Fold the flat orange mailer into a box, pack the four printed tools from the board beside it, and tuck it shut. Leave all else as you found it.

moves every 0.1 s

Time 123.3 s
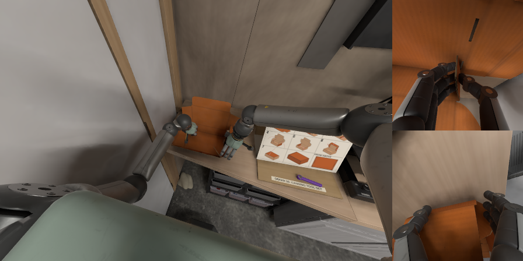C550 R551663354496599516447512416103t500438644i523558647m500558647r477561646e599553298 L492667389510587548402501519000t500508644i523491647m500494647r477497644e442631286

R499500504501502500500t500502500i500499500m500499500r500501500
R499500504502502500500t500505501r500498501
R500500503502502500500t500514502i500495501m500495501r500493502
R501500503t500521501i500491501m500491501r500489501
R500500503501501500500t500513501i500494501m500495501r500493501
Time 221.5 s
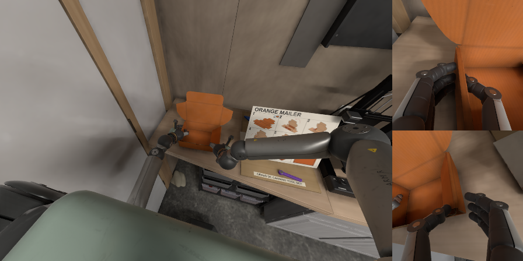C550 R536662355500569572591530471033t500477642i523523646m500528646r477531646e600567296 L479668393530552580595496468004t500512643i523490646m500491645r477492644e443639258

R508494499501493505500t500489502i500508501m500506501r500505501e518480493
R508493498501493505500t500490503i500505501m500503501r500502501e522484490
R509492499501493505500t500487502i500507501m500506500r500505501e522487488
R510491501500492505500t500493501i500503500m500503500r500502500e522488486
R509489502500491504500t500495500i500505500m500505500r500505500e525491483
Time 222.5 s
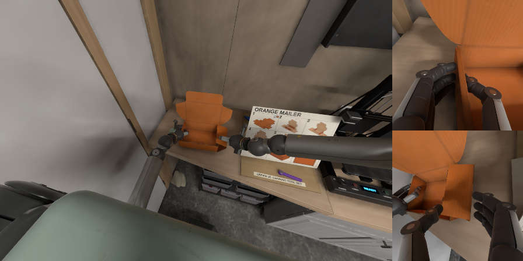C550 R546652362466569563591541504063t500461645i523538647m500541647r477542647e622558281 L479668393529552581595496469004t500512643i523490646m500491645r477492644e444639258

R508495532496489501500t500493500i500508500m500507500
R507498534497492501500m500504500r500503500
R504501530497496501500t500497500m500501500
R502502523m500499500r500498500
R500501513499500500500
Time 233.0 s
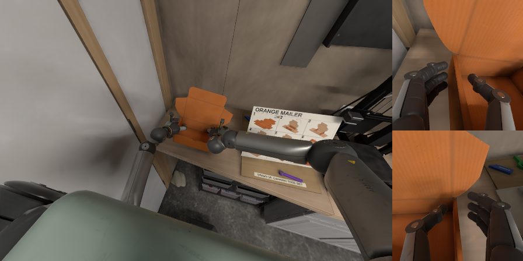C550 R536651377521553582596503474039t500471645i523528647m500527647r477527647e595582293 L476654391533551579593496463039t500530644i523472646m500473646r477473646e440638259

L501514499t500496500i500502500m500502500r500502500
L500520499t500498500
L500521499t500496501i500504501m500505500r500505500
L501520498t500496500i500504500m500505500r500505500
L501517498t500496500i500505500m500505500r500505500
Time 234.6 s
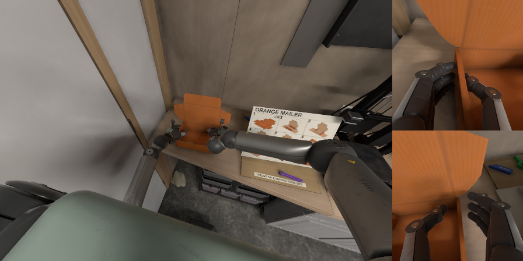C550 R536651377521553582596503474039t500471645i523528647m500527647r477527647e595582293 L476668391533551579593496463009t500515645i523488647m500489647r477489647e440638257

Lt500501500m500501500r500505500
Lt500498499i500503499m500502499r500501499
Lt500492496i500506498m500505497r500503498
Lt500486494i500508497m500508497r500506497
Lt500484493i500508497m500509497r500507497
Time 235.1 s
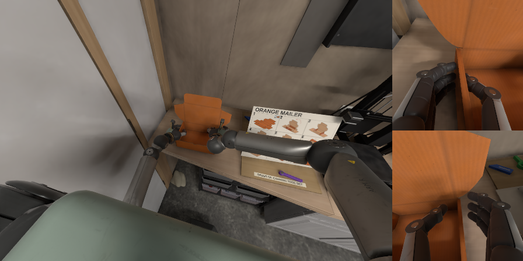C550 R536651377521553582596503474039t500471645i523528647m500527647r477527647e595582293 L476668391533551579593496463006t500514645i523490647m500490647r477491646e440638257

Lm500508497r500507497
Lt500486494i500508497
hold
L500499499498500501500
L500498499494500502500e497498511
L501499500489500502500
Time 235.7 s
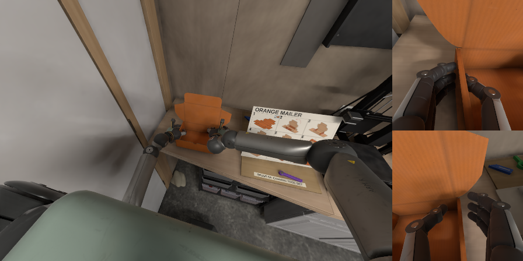C550 R536651377521553582596503474039t500471645i523528647m500527647r477527647e595582294 L476667392533556576593495464005t500513645i523490647m500491647r477491646e440638259

L501500500486500503500
L501502499484501504500
L502501500482501504500
L502499501484500504500
L502500500490500503500
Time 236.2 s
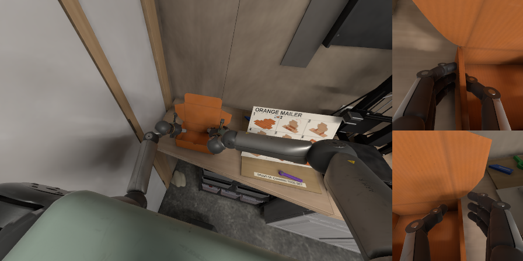C550 R536651377521553582596503474039t500471645i523528647m500527647r477527647e595582293 L476667392528576559594492466005t500513645i523491646m500491647r477491646e444636271

L501501498496501501500
hold
Li500506498
R501498498501501502500t500498500i500502500m500503500r500503500 Lt500491496i500503499m500505498r500504498
R502496495501502507500t500494500i500506500m500506500r500506500 L502500499t500498500i500501500m500501500r500501500
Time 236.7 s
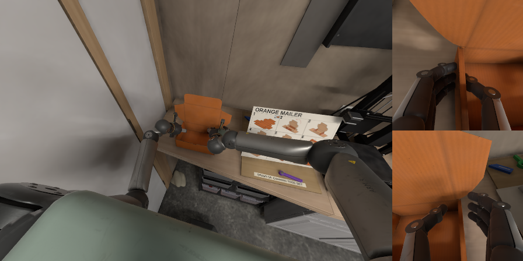C550 R536651377521553582596504473040t500470645i523528647m500528647r477528647e595582293 L476668392528577557593491465005t500514645i523491646m500491647r477491646e446636273

R506495491502503512500t500494500m500506500r500506500 Lt500501500i500499500m500499500r500499500
R512495484503505515500t500495500e525499487
R516495477503506517500 L501497499i500501500
R520497472503506517500 L501491499i500501500
R522498469503505517500i500501500 L500483498t500501500i500498500m500498500r500498500
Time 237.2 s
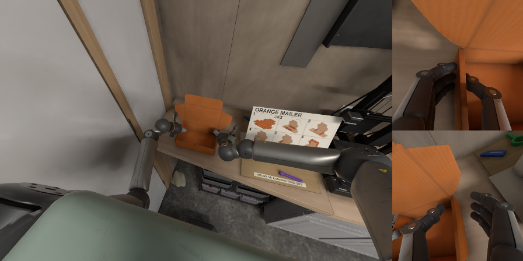C550 R543649366513554583587534465051t500465645i523533647m500534647r477533647e609580286 L476666392528577557593491465009t500516645i523490646m500489647r477489647e446636273

R524499468502505516500 L499475496t500505500i500493500m500493500r500493500
R526500467500506516500 L499469495t500502499i500496500m500496500r500495500
R528502468499507516500 L500466494t500504499i500495500m500494500r500494500
R529503469499506515500 L500469493502500500500t500506500i500493501m500493500r500493500e519497506
R530503471498506514500 L499479493507499499500t500510500i500490501m500490500r500491500e494503492
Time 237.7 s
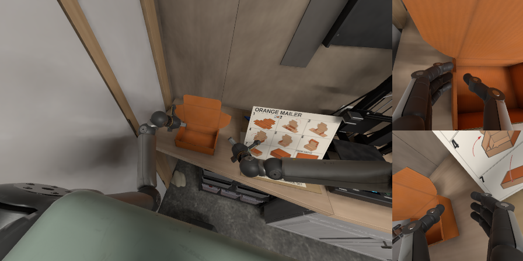C550 R558650349505557582568558455052t500465645i523534647m500534647r477534647e625571274 L475650389528575559594492465023t500522645i523482646m500481647r477480647e456634276

R530503472496507514500 L499486491511498498500t500510500i500489500m500490500r500490500
R529504473495507513500 L500488485515498497500t500507500r500493500
R530504474495507513500 L503486479518498496500t500503500i500496500
R531505476494508512500 L506483475518499495500t500501500
R532506479493508512500 L507481474518498496500
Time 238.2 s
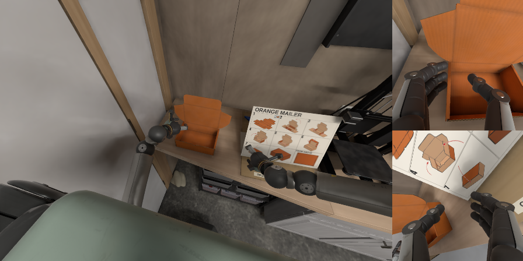C550 R575653336501566575545567440052t500465645i523534647m500534647r477534647e639568253 L479642380531553579594496466039t500529645i523472647m500472647r477472647e442639255

R531506482492508511500 L508480476519497497500
R531505483491508511500 L508481477519497499500
R531504484490509510500 L507482477518496500500
R530504485490509509500 L505485478516495500500
R529504487490510508500 L503489481514496500500
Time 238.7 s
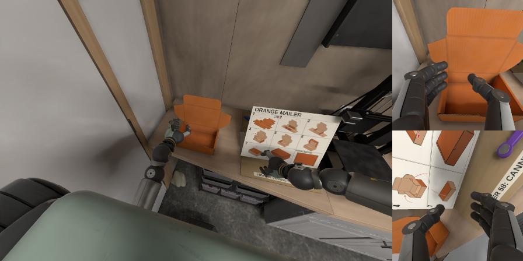C550 R592656327499578562520561424052t500465645i523534647m500534647r477534647e645563237 L483632368526525593596504472039t500529645i523472647m500472647r477472647e444637231

R528503488489510507500 L500493486510497500500
R527502490489510506500 L499496494
R526501491488510506500
R525501492488510505500e500491503 L499500500
R525499492488510504500e500489506
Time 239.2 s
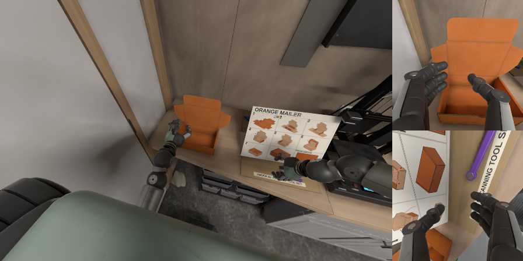C550 R606657322499589546500546411052t500465645i523534647m500534647r477534647e646559234 L483630366524519595596506474039t500529645i523472647m500472647r477472647e446636225

R523499492488510504500e499492508
R522498493488510503500
R522497494487510502500
R522497494487511502500
R521497495487511502500
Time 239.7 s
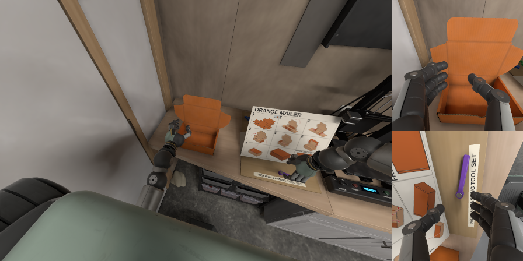C550 R621657318501598522477522405052t500465645i523534647m500534647r477534647e645555239 L483630366524519595596506474039t500529645i523472647m500472647r477472647e446636225

R521497495487510501500
R522497495487510501500
R521498495488510501500
R518499495491508501500
R512499496494506500500
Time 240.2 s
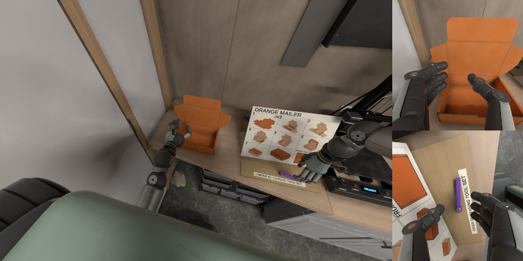C550 R632656315500600502460502408052t500465645i523534647m500534647r477534647e643554247 L483630366524519595596506474039t500529645i523472647m500472647r477472647e446636224

R505499497
R500499499
hold
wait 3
R498498499 L498499498
hold
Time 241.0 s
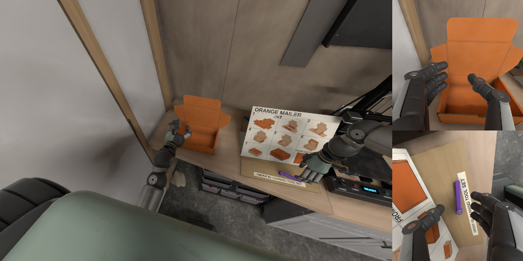C550 R633656315501600500459500409052t500465645i523534647m500534647r477534647e642554248 L483630366524519595596506474039t500529645i523472647m500472647r477472647e445636224

hold
L498500499
R499499499
R499500499t500501500i500498500m500499500r500499500
R496508500500501500500t500505500i500495500m500495500r500495500
R492517502i500495500
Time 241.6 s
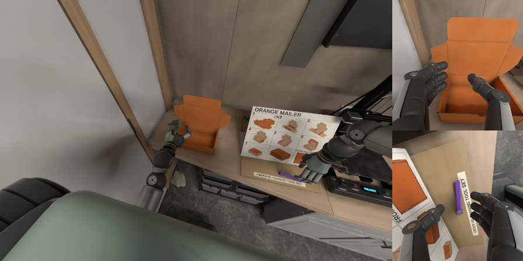C550 R632658315500600500459500409050t500465645i523532647m500533647r477532647e642555249 L483630366524519595596506474039t500529645i523472647m500472647r477472647e445635224

R490523503500502500500t500505500i500494500m500495500r500495500
R490524504500502500500t500505500i500495500m500495500r500495500
R492522502t500502500i500499500m500499500r500499500
R496519499t500506499i500497499m500497499r500497499
R498515499t500502500i500498500m500498500r500498500e497505506
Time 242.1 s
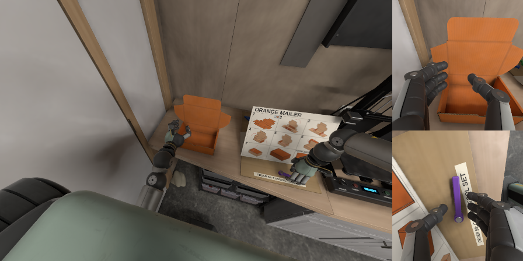C550 R629670316500600500457500410038t500471645i523527647m500527647r477527647e640560254 L483630366524519595596506474039t500529645i523472647m500472647r477472647e445635224

R499511499t500504499i500497499e497503506
R499505499t500500501i500499500m500500501r500499500
Rt500500501m500499500
Rt500499500
Rt500503500i500498500m500497500r500497500
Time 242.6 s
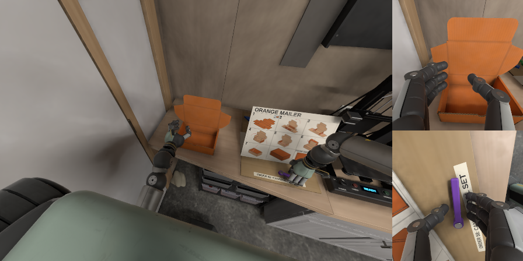C550 R629674316500600500457500410034t500473645i523525646m500525647r477525646e639561255 L483631366524519595596506474039t500529645i523472647m500472647r477472647e445635224

Rt500506500i500495500m500495500r500495500
Rt500505500
Rt500505500i500495500m500495500r500495500
Rt500506500i500495500m500495500r500495500
Rm500495500r500495500
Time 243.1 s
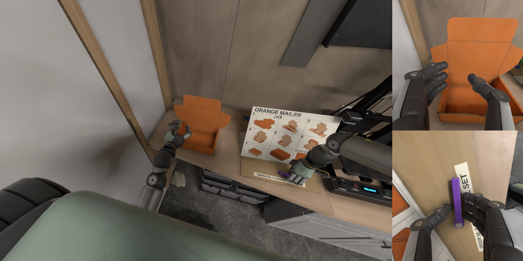C550 R629674316501600500457501410022t500479645i523518646m500519647r477518647e639561255 L483631366524519595596506474039t500529645i523472647m500472647r477472647e445635224

Rt500506500i500495500m500495500r500495500
Rt500506500i500495500m500495500r500495500
Rt500506500i500495500m500495500r500495500
Rt500506500i500495500m500495500r500495500
Rt500501499i500495500m500495500r500495500
Rt500504498i500499499m500499499r500499499
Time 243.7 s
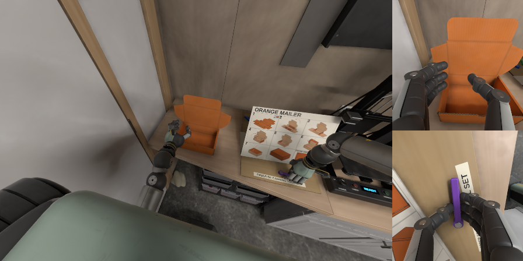C550 R629673316501600501457501410011t500484646i523513647m500513647r477512647e640561255 L483630366524519595596506474039t500529645i523472647m500472647r477472647e445635224

Rt500509496i500497498m500497498r500497498
Rt500514495i500496498m500496498r500496498
Rt500515494i500494498m500494498r500494498
hold
Rt500513495
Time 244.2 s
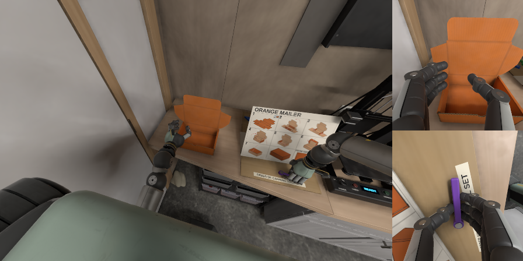C550 R629674316500600500457501410009t500485645i523512646m500512646r477512647e639561255 L483630366524519595596506474039t500529645i523472647m500472647r477472647e445635224

hold
hold
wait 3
R499499499
R499496499
R499492499
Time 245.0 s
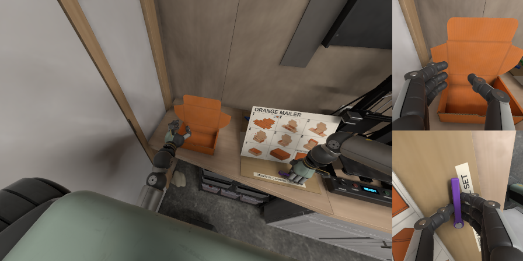C550 R629673316500600500457500410009t500485645i523512647m500512647r477512647e639561255 L483631366524519595596506474039t500529645i523472647m500472647r477472647e445635224

R498486499t500512495i500493497m500493497r500493497
R498481499
R499476499
R499477499
R499487499
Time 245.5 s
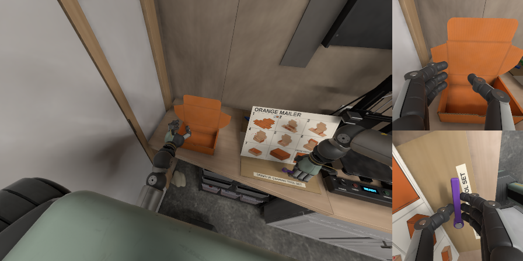C550 R629664316500600500457500410009t500485645i523512646m500512646r477512646e641557252 L483630366524519595596506474039t500529645i523472647m500472647r477472647e445635224

R499496499
hold
hold
R495493499501506501500
R491487498502511502500
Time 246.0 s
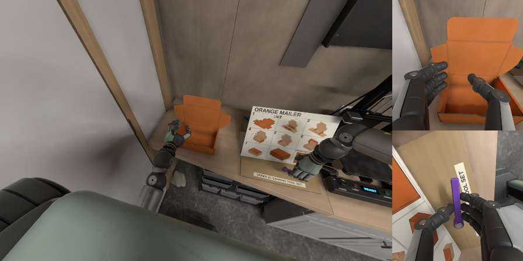C550 R628662316500600500453500411009t500485645i523512646m500512646r477512646e641556251 L483631366524519595596506474039t500529645i523472647m500472647r477472647e445635224

R483481497502514503500
R473477495502516504500
R466475495503517505500
R462475495503517505500
R459475495502516505500e502493498
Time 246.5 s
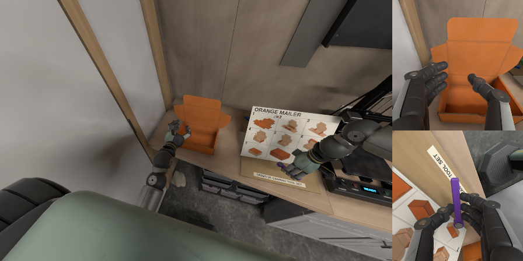C550 R612649314493599507427500431009t500485645i523512646m500512646r477512646e643554245 L483630366524519595596506474039t500529645i523472647m500472647r477472647e445635224

R456476496502515505500e500492501
R455477497501515506500
R454478497501515506500
R455480496500515506500
R455480497500515506500
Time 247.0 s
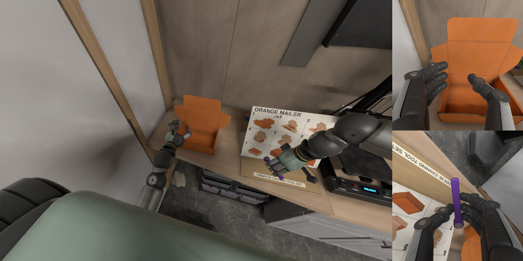C550 R587637313486598513411493455009t500485645i523512646m500512646r477512646e643552248 L483631366524519595596506474039t500529645i523472647m500472647r477472647e445635224

R455481498499515506500
R455483498499516506500e492493520
R456484499498516506500
R458485500497516506500
R459487502496517506500
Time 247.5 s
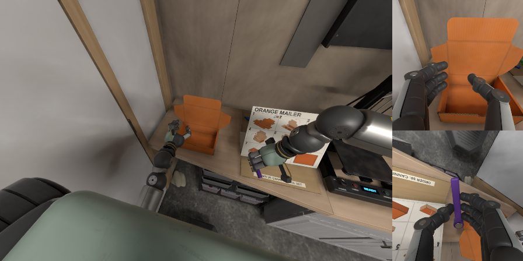C550 R564629313480597515403482483009t500485645i523512646m500512646r477512646e638549259 L483631366524519595596506474039t500529645i523472647m500472647r477472647e446635224

R461489504496517506500
R462492506496517506500
R464495508495517505500
R465498512494517503500
R465501515494517502500e472498534
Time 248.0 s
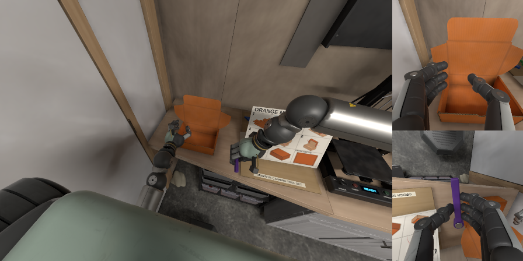C550 R544626318476596513405474517009t500485645i523512646m500512646r477512646e627549275 L483631366524519595596506474039t500529645i523472647m500472647r477472647e445635224

R465506518495517501500e467491534
R467510521495517499500e463490534
R468514523495517498500e457499534
R468518524495516497500
R469523524495515496500
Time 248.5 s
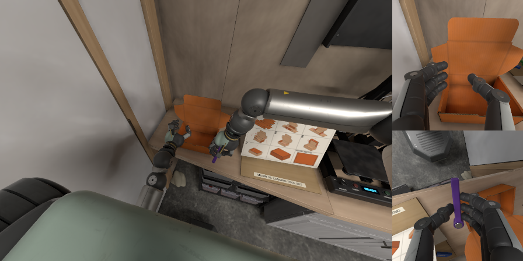C550 R527634330483598509414481548009t500485645i523512646m500512646r477512646e606547293 L483630366524519595596506474039t500529645i523472647m500472647r477472647e446635224

R470525522496514495500e450506526
R475522517497512496500e455499520 Le498501502
R482517512498509497500e467500513
R491509505e482503506 Le499497502
R498503499500501499500
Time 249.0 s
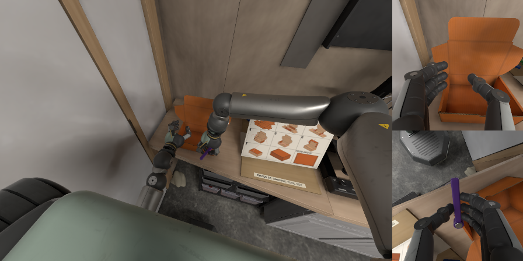C550 R517644337491599506422489562009t500485645i523512646m500512646r477512646e587550302 L483631365524519595596506474039t500529645i523472647m500472647r477472647e446635224

hold
R501498499
hold
hold
R500499499 L500499499
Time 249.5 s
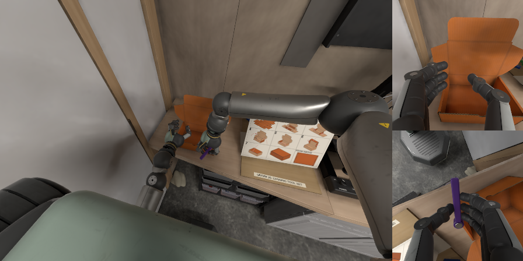C550 R517644337491599506423489562009t500485645i523512646m500512646r477512646e586549303 L483630365524519595596506474039t500529645i523472647m500472647r477472647e445635224

R501499499
Rt500511496r500492497
hold
hold
B503499504
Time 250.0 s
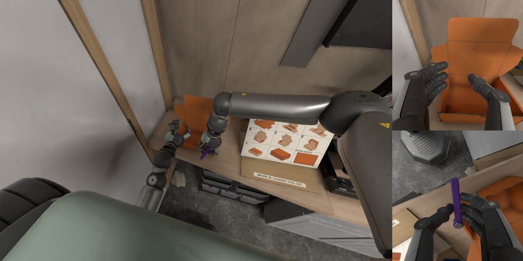C550 R517644337491599506423489562009t500485645i523512646m500512646r477512646e586549303 L483630365524519595596506474039t500529645i523472647m500472647r477472647e445635224

B511495515
B523490531
B534485546
L503501504500500500500 B543482558
L503501503 B549480565
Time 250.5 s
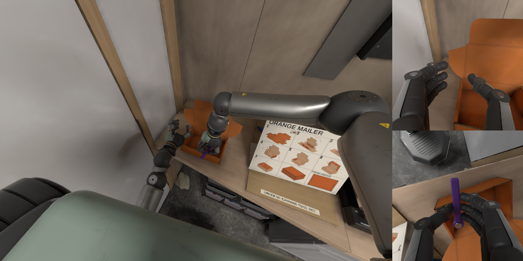C550 R517644338491599506423489562009t500485645i523512646m500512646r477512646e586549299 L483630366524519595596506474039t500529645i523472647m500472647r477472647e444636225

B551480568
B550481567
B546482562
B537485551
B527489538
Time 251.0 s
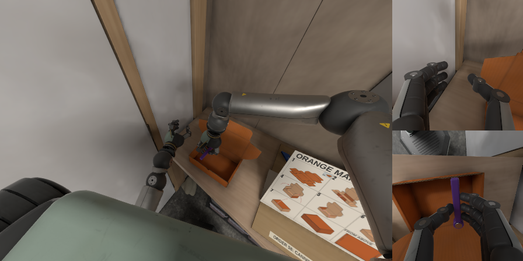C550 R517644336491599506423489562009t500485645i523512646m500512646r477512646e585549298 L483631365524519595596506474039t500529645i523472647m500472647r477472647e443635222

B516493522
hold
hold
hold
hold
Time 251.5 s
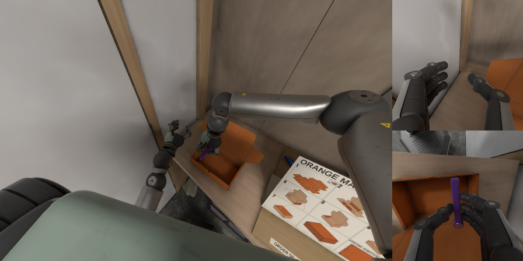C550 R517643337491599507423489562009t500485645i523512646m500512646r477512646e586549303 L483630365524518595596506474039t500529645i523472647m500472647r477472647e446635224

hold
hold
hold
hold
hold
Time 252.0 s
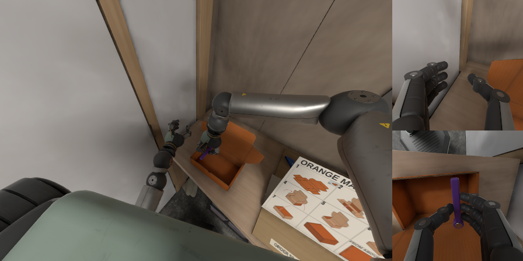C550 R517644337491599506423489562009t500485645i523512646m500512646r477512646e586549302 L483630365524519595596506474039t500529645i523472647m500472647r477472647e445635224

hold
R502510503
R504522508
R504527509501500500500
R504527508
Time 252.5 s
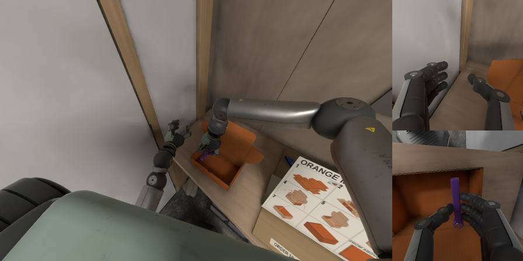C550 R518653341491599507423489562009t500485645i523512646m500512646r477512646e585554303 L483630366524519595596506474039t500529645i523472647m500472647r477472647e445635224

R502530503
R501534499
R500533498e495519499
R500529499e493515500
R500522500
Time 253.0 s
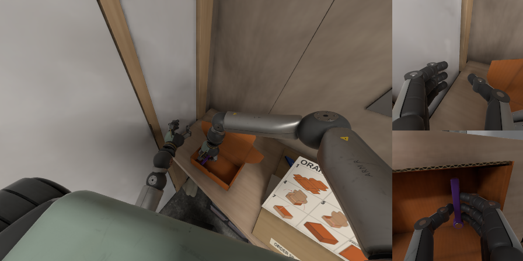C550 R519670341491599507422489562009t500485645i523512646m500512646r477512646e582564303 L483630366524519595596506474039t500529645i523472647m500472647r477472647e445635224

R500514499
R500509498
R500506498
hold
R500500499
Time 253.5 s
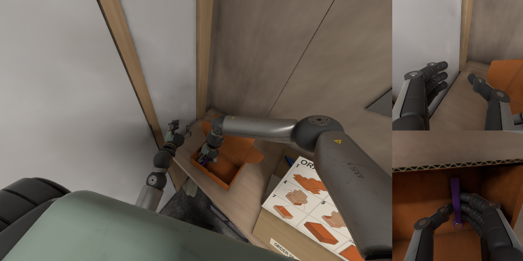C550 R519674341491599507423489562009t500485645i523512646m500512646r477512646e581567303 L483630366524519595596506474039t500529645i523472647m500472647r477472647e445635224

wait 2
Rt500509497i500494498m500495498r500494498
Rt500503499i500498499m500498499r500498499
Rt500499500i500501500m500501500r500501500
hold
R501500499t500499500i500501500m500501500r500501500
Rt500499500i500501500m500501500
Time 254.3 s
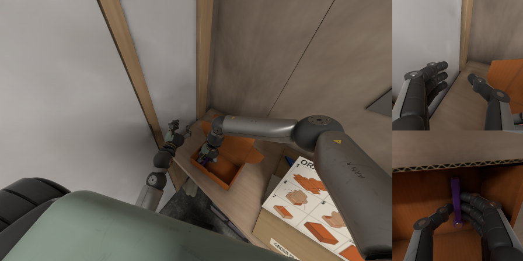C550 R519674341491599507422489562012t500484645i523514647m500514647r477514647e581567303 L483630366524519595596506474039t500529645i523472647m500472647r477472647e445635224

Rt500496500i500503500m500503500r500503500
Rt500495500
Rt500495500
hold
Rt500496501
hold
Rt500496501
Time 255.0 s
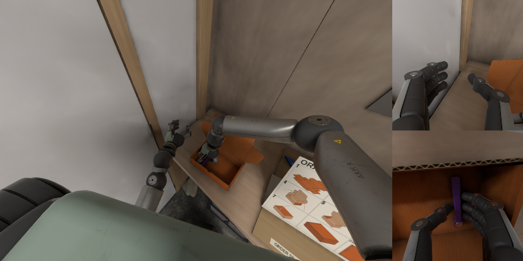C550 R519674342491599507423489562019t500480645i523517647m500517647r477517647e581567303 L483630366524519595596506474039t500529645i523472647m500472647r477472647e445635224

hold
hold
R500494499
R500485499
R500474499t500501500r500501500
R501467498t500503500i500501500m500501500
